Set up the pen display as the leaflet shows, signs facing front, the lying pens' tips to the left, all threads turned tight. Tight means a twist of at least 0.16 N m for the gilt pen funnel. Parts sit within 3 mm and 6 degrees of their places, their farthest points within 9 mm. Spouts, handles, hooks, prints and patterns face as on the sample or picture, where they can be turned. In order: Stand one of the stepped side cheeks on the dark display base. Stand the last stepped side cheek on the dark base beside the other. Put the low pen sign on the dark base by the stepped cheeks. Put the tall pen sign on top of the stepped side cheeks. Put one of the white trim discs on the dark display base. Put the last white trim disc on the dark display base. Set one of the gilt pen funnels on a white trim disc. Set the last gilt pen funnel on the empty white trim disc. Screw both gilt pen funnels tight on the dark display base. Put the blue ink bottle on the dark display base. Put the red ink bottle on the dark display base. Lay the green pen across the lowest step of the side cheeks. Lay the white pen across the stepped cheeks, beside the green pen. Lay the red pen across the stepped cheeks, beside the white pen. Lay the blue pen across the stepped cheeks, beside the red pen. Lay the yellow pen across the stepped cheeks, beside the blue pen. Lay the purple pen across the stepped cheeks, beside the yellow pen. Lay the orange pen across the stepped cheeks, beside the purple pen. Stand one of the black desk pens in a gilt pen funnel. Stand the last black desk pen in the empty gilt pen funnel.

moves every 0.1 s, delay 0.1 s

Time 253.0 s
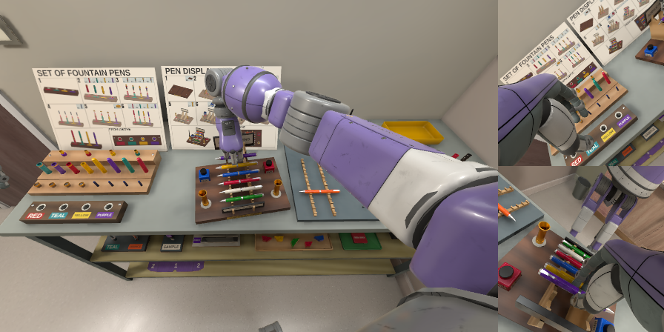C550 R490617358499599516514516402008t515535625i524558625m506559625r490542558e525553317 L374580301500600500484500401028t515475624i524432625m506432625r490460566e377530204 E479550

R500504500
hold
hold
hold
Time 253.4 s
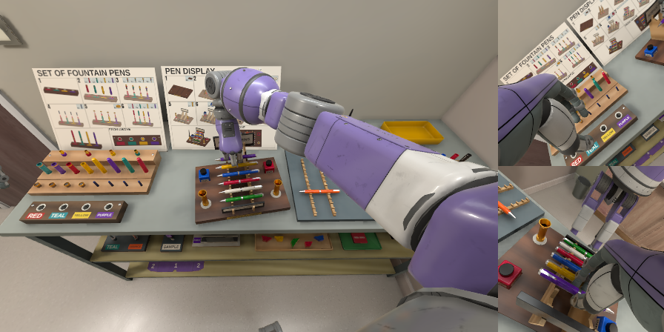C550 R490618358499599517514517402008t515535625i524558625m506558625r490542558e524553317 L374580301500600500484500401028t515475624i524432625m506432625r490460566e377530204 E479550

R500501500t500505499m500499500
Rt500502500i500499500
Rt500499500i500501500m500501500
Ri500502500m500502500
Rt500499499i500503500m500503500
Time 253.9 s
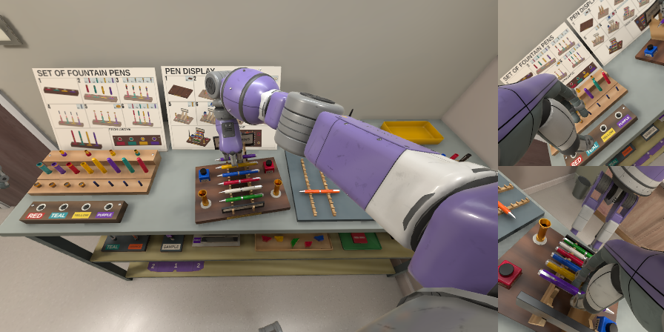C550 R490618358499599517514517402010t515533625i524559625m506558625r490542558e524553317 L374580301500600500484500401028t515475624i524432625m506432625r490460566e377530204 E479550

Rt500498499i500503500m500504500
Rm500504501
Rm500504501
R500499500i500503501m500505502
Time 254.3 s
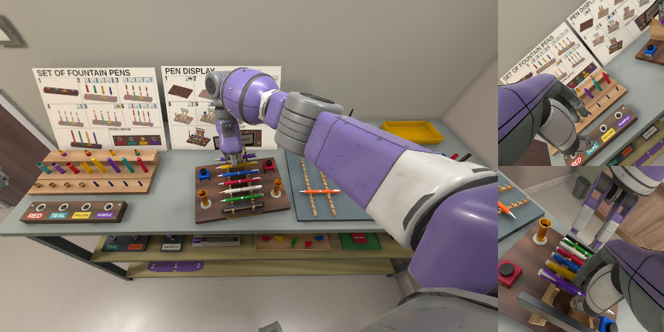C550 R490618358499599517514517402013t514531624i524560625m506559624r490542558e524553317 L374580301500600500484500401028t515475624i524432625m506432625r490460566e377530204 E479550

R501494498
R502487495m500505502
R508483491501501500500i500500499m500502501e532501507
R517483486t501497501i500502500m500501500r500499503e545500508
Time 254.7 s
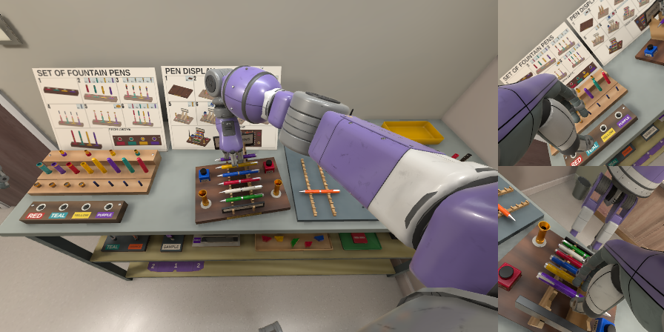C550 R490615356499599517514517402017t514531624i524563626m506564626r490542558e532553319 L374580301500600500484500401028t515475624i524432625m506432625r490460566e377530204 E479550

R535493483502502500500t501498500m500500499r500499505e561499506
R551503483503503501500r500499505e571501499
R560510483502504502500r500499504
R561514483502504501500r500499503
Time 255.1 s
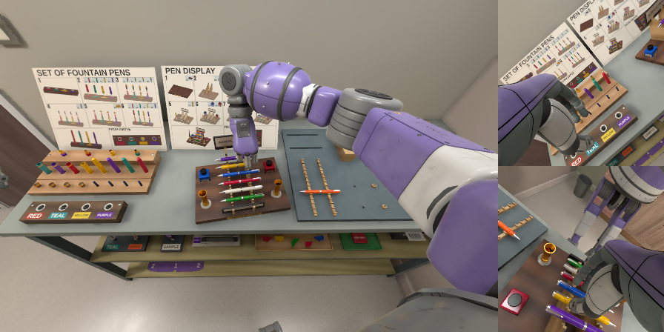C550 R507612350499598521511521403020t515529624i524564626m506564625r490541563e560554318 L374580301500600500484500401028t515475624i524432625m506432625r490460566e377530204 E479550

R561517483503504501500
R559518483503504501500r500500501
R559519483503503501500
R559521483503503500500
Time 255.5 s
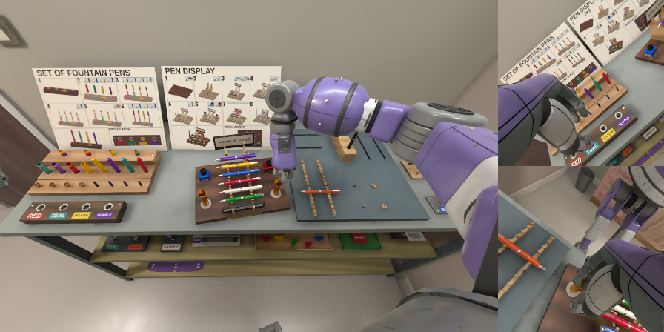C550 R532620342499597526505526404020t515529624i524565626m506564625r490540566e585554307 L374580301500600500484500401028t515475624i524432625m506432625r490460566e377530204 E479550

R555522485503503500500
R551522486502503500500
R537518489501502501500
R521512494501501500500
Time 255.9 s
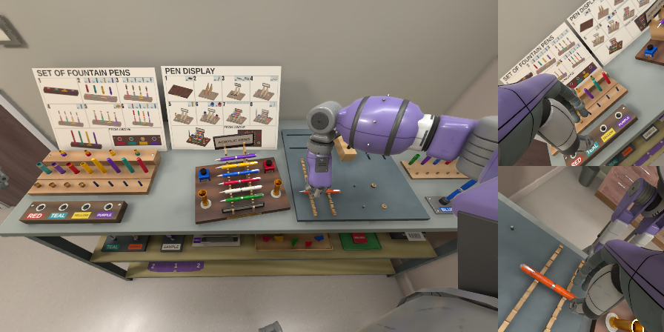C550 R555628336500595530500530405020t515529624i524565626m506564625r490540566e599551297 L374580301500600500484500401028t515475624i524432625m506432625r490460566e377530204 E479550

R510506497
R503502499
hold
hold
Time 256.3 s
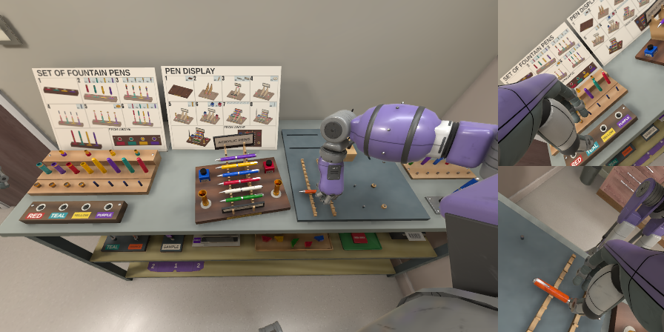C550 R559631335501595531500531405020t515529624i524565626m506564625r490540566e601551296 L374580301500600500484500401028t515475624i524432625m506432625r490460566e377530204 E479550

R499507503
R499514505500500501500
R500517505
R500515505t500502500i500496499m501498500
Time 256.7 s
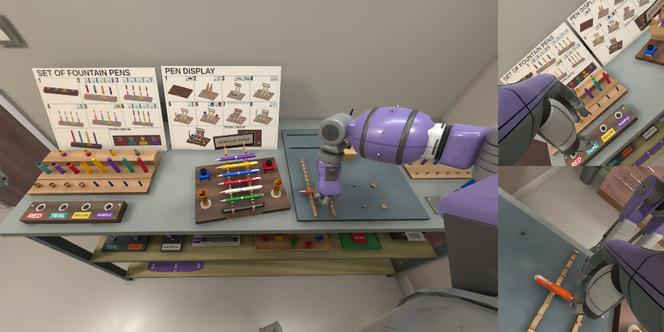C550 R559635337500595531500531405020t515529624i524565626m506564625r490540566e599553296 L374580301500600500484500401028t515475624i524432625m506432625r490460566e377530204 E479550

R500510503t500504500i500494499m501496500
Rm500496500
Rt500504500i500496500m500496500
Rt500499500i500496500m500496500
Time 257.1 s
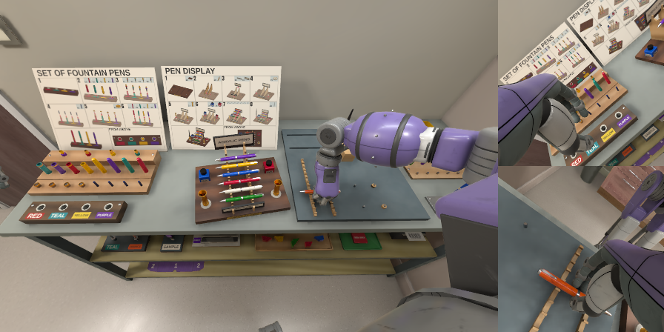C550 R559638337500595531500531405011t515533624i524558625m506560625r490540566e598554297 L374580301500600500484500401028t515475624i524432625m506432625r490460566e377530204 E479550

Rm500496500
Rm500495500
Ri500501500m500495500
Rm500495500
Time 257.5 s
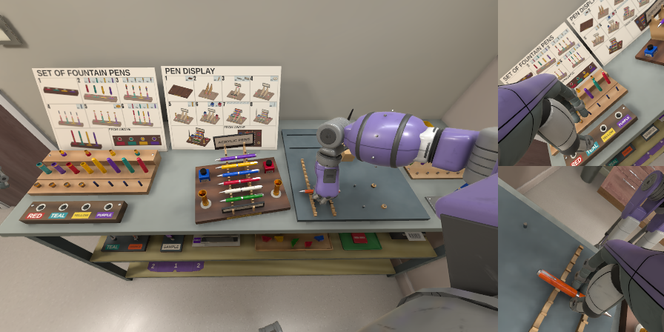C550 R559638337500595531500531405010t515531624i524556625m507555626r490540566e598554297 L374580301500600500484500401028t515475624i524432625m506432625r490460566e377530204 E479550

Rt500505499i500499500m500499499
R500499501t500507498i499497499m499499498r500500497
R499494501
R497488501t500505499i500497499m500496498r500500497
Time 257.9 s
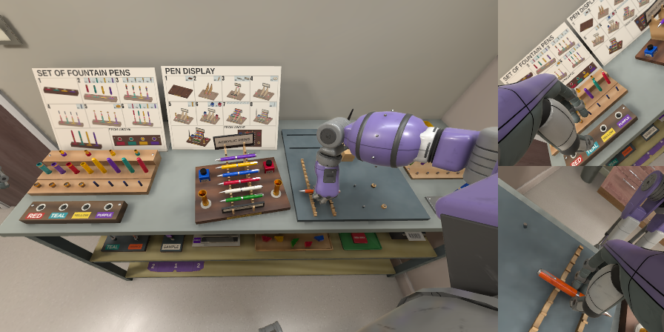C550 R559637337500595531500531405008t515533624i523556625m506556625r490540564e598554297 L374580301500600500484500401028t515475624i524432625m506432625r490460566e377530204 E479550

R489478503501499500500r500500497
R478470507
R464467512501498499500r500501498
R453469514502497499500
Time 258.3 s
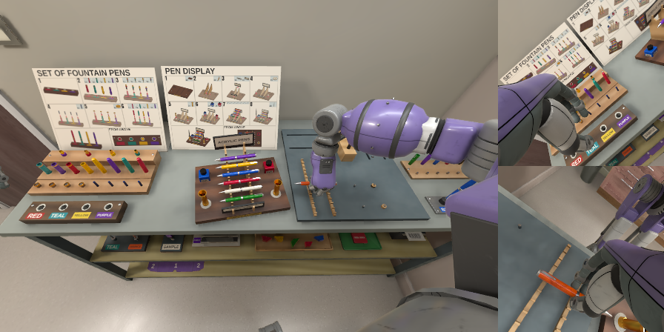C550 R550626340499595532502532405008t515532624i524555625m507555625r490540561e595553300 L374580301500600500484500401028t515475624i524432625m506432625r490460566e377530204 E479550

R446472516503497500500
R444475517503497500500m499497499r500501499
R443479517502496500500e456501526
R441482517502496500500
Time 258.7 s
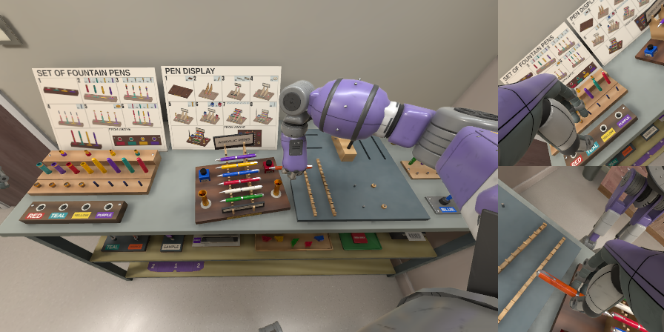C550 R523614348497593535507536407008t515532624i524555625m506555625r490542559e579554311 L374580301500600500484500401028t515475624i524432625m506432625r490460566e377530204 E479550

R441486518503496501500
R441488518503496501500
R444490516503497500500
R449492515503497500500
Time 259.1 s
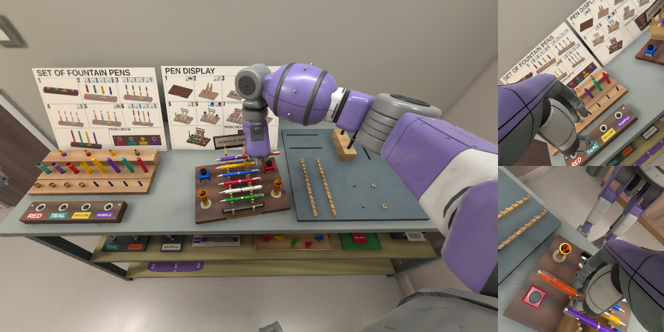C550 R502610355496592538511538408008t515532624i524555625m506555625r490542559e556554319 L374580301500600500484500401028t515475624i524432625m506432625r490460566e377530204 E479550

R462496511
R477498507502498501500
R490499503
hold
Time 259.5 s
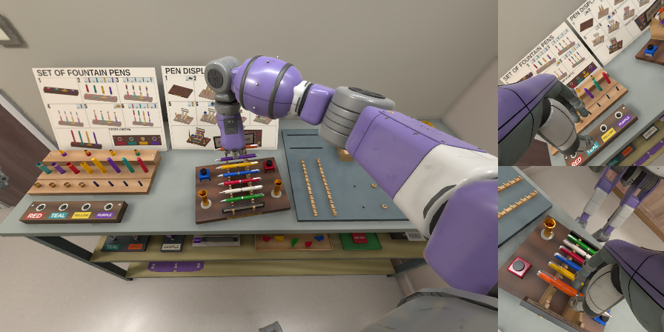C550 R490608359494591540514541410008t515532624i524555625m506555625r490542559e544552320 L374580301500600500484500401028t515475624i524432625m506432625r490460566e377530204 E479550

R500500500
hold
R500501501
R499505504500500499500
R498510507500499498500
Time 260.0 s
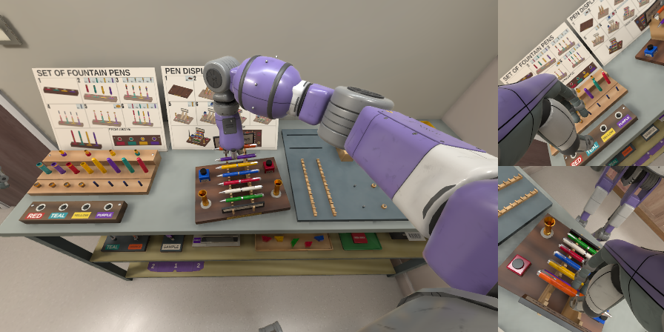C550 R490609359494591540514541410008t515532624i524555625m506555625r490542559e544553320 L374580301500600500484500401028t515475624i524432625m506432625r490460566e377530204 E479550

R497512508
R498511507500499499500
R499510505
R499508503
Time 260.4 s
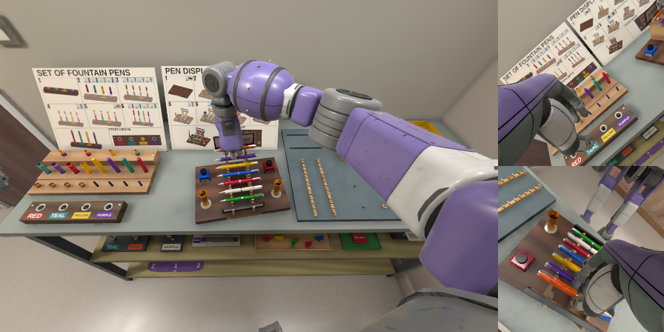C550 R489614362495592540516540410008t515532624i524555625m506555625r490542559e539553319 L374580301500600500484500401028t515475624i524432625m506432625r490460566e377530204 E479550

hold
R500501500501500500500
hold
hold
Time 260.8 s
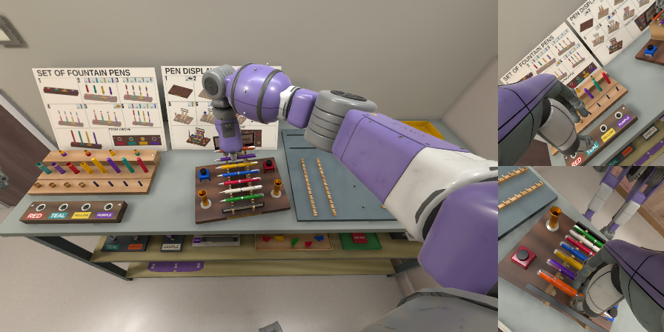C550 R489615363495591541516541410008t515532624i524555625m506555625r490542559e539554319 L374580301500600500484500401028t515475624i524432625m506432625r490460566e377530204 E479550

Rt501505499i499499500m500498499
Rt500502500m500499500
Rt500499500i500501500m500501500
Rt500499500m500502500
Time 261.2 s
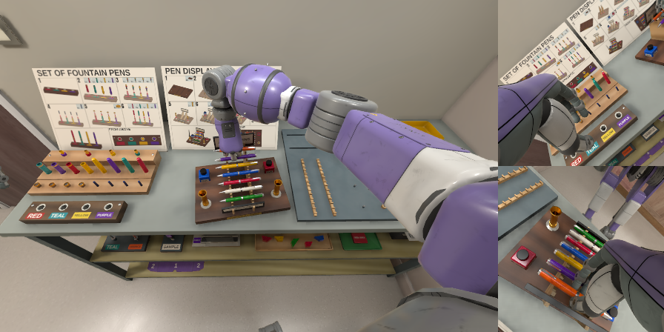C550 R489615363495591541516541410009t516531625i523556625m506554625r490542559e539554319 L374580301500600500484500401028t515475624i524432625m506432625r490460566e377530204 E479550

Rt500499500i501502500
hold
R500500500m500502501
R501494497m500503501
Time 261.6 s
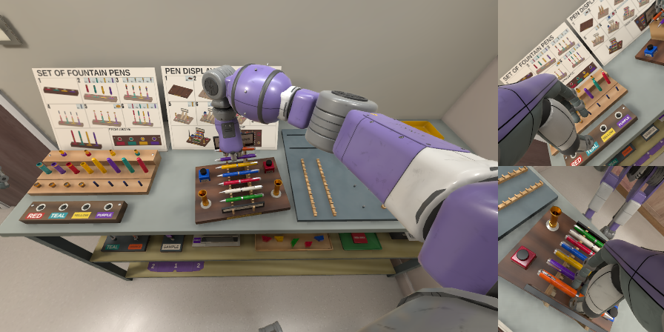C550 R489615362495591541516541410011t516530625i524558625m506555624r490542559e539554319 L374580301500600500484500401028t515475624i524432625m506432625r490460566e377530204 E479550

R501487494500501500500
R503482489500503500500i500502500m500503501r500500501
R505480485499509499500i500504500m500505500r500499504
R511482491498526498500t500496500i499508500m500509500r500499505e514495502
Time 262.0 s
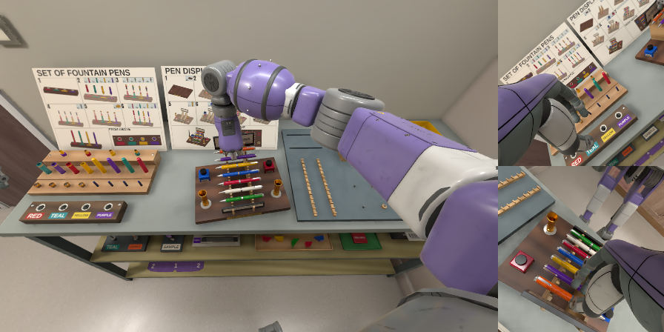C550 R490608358498591541511541409014t515530625i524559625m506559626r490542561e544553320 L374580301500600500484500401028t515475624i524432625m506432625r490460566e377530204 E479550

R516485499498543497500t500497500r500499504e513495502
R519489505497552497500r500499503e513497501
R521491507495554498500i500502500
R525493507494555498500
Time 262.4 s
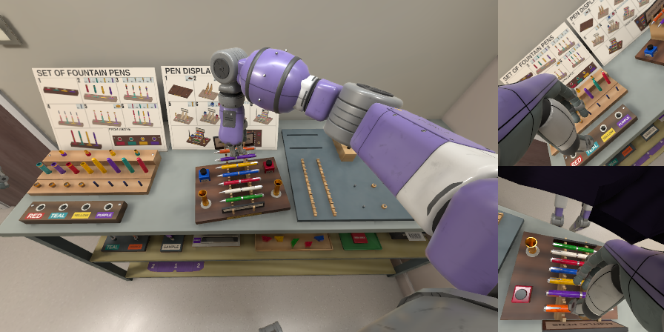C550 R499603358527592527451537421024t515527625i523566625m506567625r490540566e550551320 L374580301500600500484500401028t515475624i524432625m506432625r490460566e377530204 E479550

R527494508494555498500
R529495509493554500500
R533495509493554501500
R537495509493554503500e544501489
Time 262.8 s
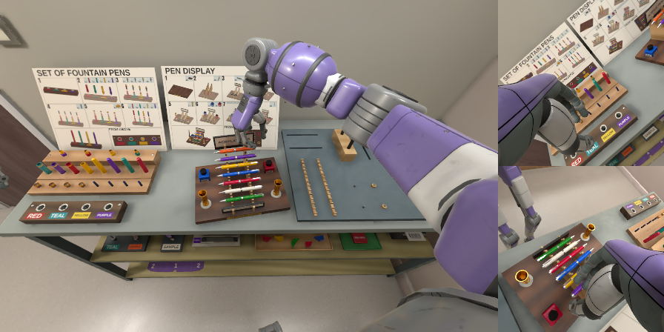C550 R512600361536593491408533477025t515527625i524567625m506567625r490540566e562553318 L374580301500600500484500401028t515475624i524432625m506432625r490460566e377530204 E479550

R538495509493552504500e547499485
R535496508494544504500
R525498505496531504500
R514498503498517503500
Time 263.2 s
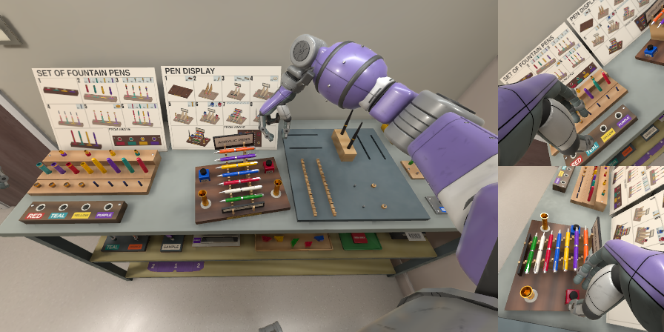C550 R525598363515593466410528534025t515527625i524567625m506567625r490540566e579553312 L374580301500600500484500401028t515475624i524432625m506432625r490460566e377530204 E479550

R504499500500505501500
R500500500
hold
hold
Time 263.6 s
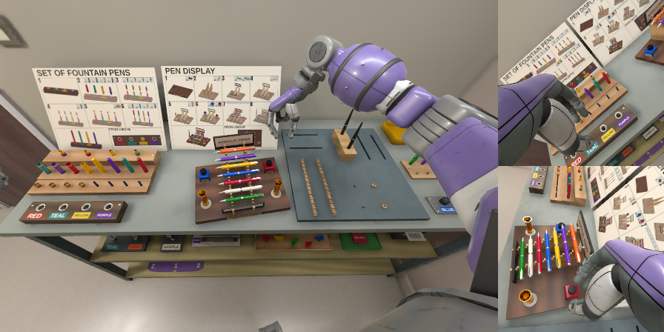C550 R526598363513593465412527538025t515527625i524567625m506567625r490540566e580553311 L374580301500600500484500401028t515475624i524432625m506432625r490460566e377530204 E479550

hold
hold
Re494511499
Re490519497
Re488521497
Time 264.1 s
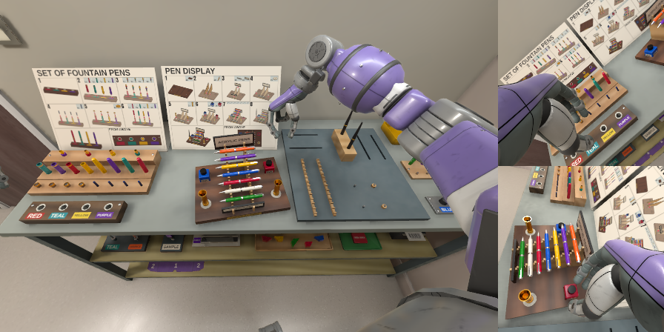C550 R526598363513593465411527538025t515527625i524567625m506567625r490540566e578557310 L374580301500600500484500401028t515475624i524432625m506432625r490460566e377530204 E479550

Re487519497
Re485519498
Re484518498
R500500500e482518498
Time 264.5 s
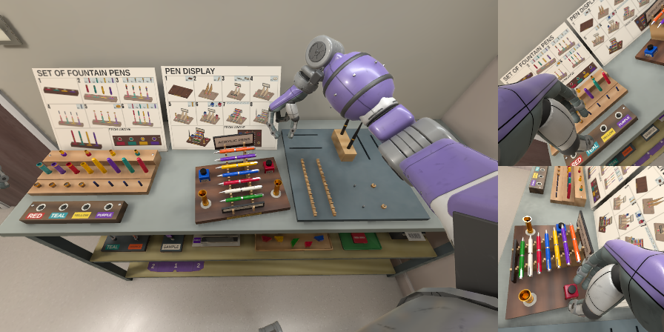C550 R526598363513593465411527538025t515527625i524567625m506567625r490540566e572565309 L374580301500600500484500401028t515475624i524432625m506432625r490460566e377530204 E479550

Re483515498
hold
R500500500500501499500
R500500500
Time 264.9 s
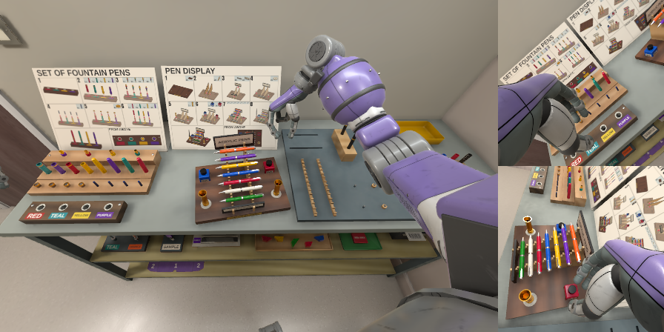C550 R526598363513593465412527538025t515527625i524567625m506567625r490540566e568569309 L374580301500600500484500401028t515475624i524432625m506432625r490460566e377530204 E479550

R500500500500500500500
hold
R503500501499503501500
R512499502498513502500
R524499504497525504500
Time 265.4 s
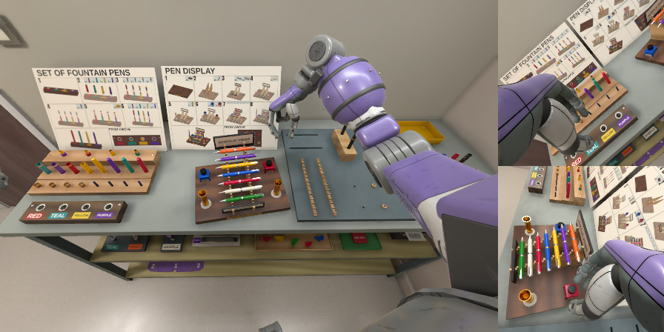C550 R527598363511592463413527542025t515527625i524567625m506567625r490540566e570569307 L374580301500600500484500401028t515475624i524432625m506432625r490460566e377530204 E479550

R541497506497539508500
R555497508498550511500e539517464
R563497508499553513500
R565498507501551514500
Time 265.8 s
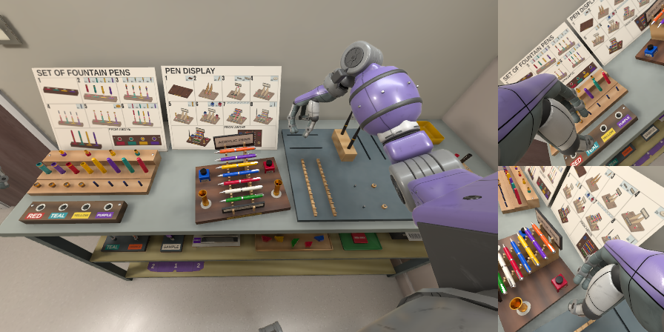C550 R544597366477590464449520584025t515527625i524567625m506567625r490540566e585575294 L374580301500600500484500401028t515475624i524432625m506432625r490460566e377530204 E479550

R567498506503549514500
R566499506505546512500e512521458
R568502506507544512500
R567505506509540511500
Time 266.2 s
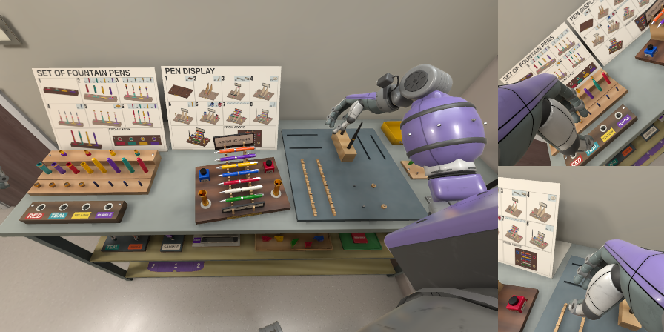C550 R572596370444583498513511599025t515527625i524567625m506567625r490540566e592584276 L374580301500600500484500401028t515475624i524432625m506432625r490460566e377530204 E479550

R563507506510535509500
R557513506510531507500
R542524504508522504500
R525536503505513502500
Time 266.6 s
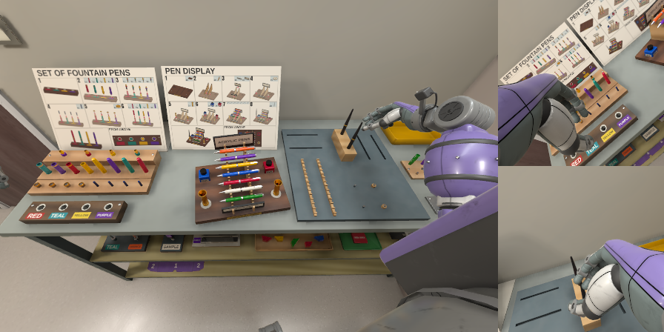C550 R597599374443573538558502582025t515527625i524567625m506567625r490540566e587590268 L374580301500600500484500401028t515475624i524432625m506432625r490460566e377530204 E479550

R510548503503506501500
R502551502
R498539501
R498524500
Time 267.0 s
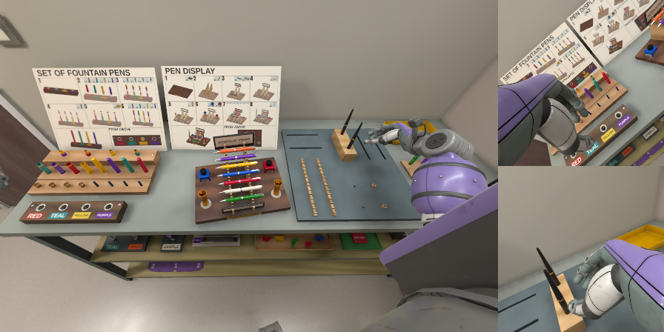C550 R602618374445570545564500577025t515527625i524567625m506567625r490540566e582594266 L374580301500600500484500401028t515475624i524432625m506432625r490460566e377530204 E479550

R499511500
hold
hold
R495500504
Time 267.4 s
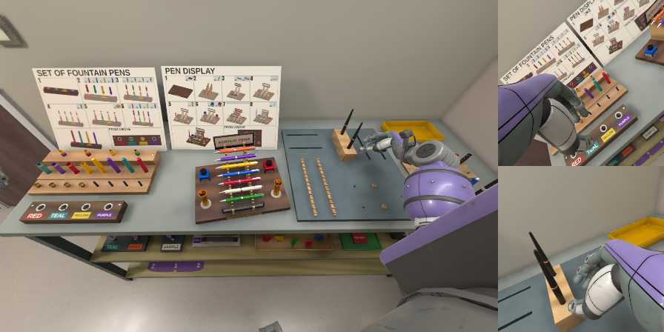C550 R602622375445570545564500577025t515527625i524567625m506567625r490540566e582595266 L374580301500600500484500401028t515475624i524432625m506432625r490460566e377530204 E479550

R490499508
R487499510
R487499511
R488500510
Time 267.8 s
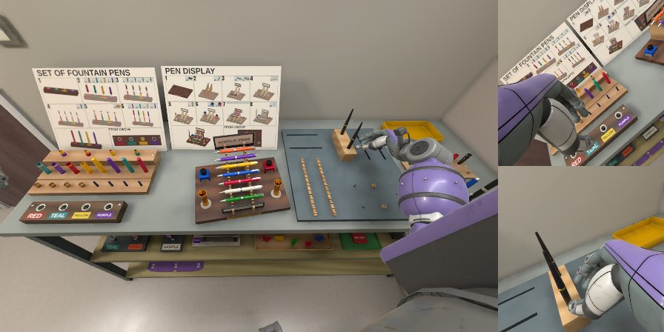C550 R598622378445570545564500577025t515527625i524567625m506567625r490540566e580595269 L374580301500600500484500401028t515475624i524432625m506432625r490460566e377530204 E479550

R490500508t500504500i500498500m500497500
R494500504t500506500i500496500m500495500
Ri500496500m500495500
Rt500505500i500496500m500495500
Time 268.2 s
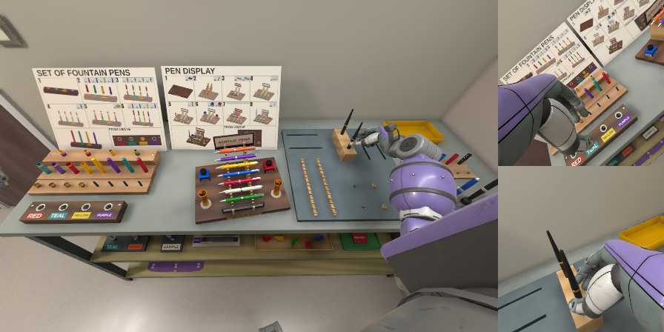C550 R595622381445570545564500577017t515531625i524564625m506563626r490540566e578595270 L374580301500600500484500401028t515475624i524432625m506432625r490460566e377530204 E479550

Rt500505500i500496500m500495500
Rt499505500i500496500m500495500
Rt499505500i500496500m500495500
Rt500500499i500495500m500499499
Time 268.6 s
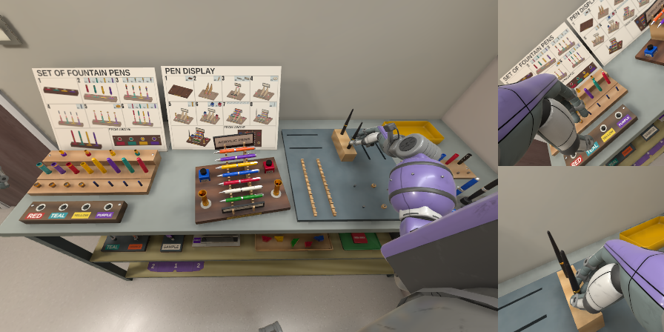C550 R595621381445570545564500577008t515536625i524560625m506558626r490540566e578595270 L374580301500600500484500401028t515475624i524432625m506432625r490460566e377530204 E479550

Rt500504499i500499500m500498499
Rt501509497i499498499m500497498r500501498
R500499500t501512496m500496498r500500497
R500492500t501510497i499496498m500495498r500500497
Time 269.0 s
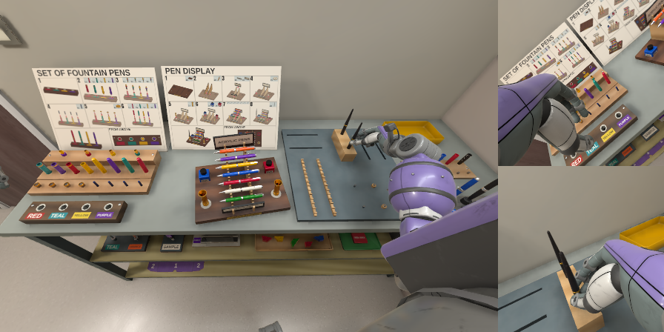C550 R595621380445570545564500577006t515537625i524559626m506557625r490540565e578595270 L374580301500600500484500401028t515475624i524432625m506432625r490460566e377530204 E479550

R500484500r500500497
R501473500m500494498r500500497
R499466500r500500497
R494467498500498500500
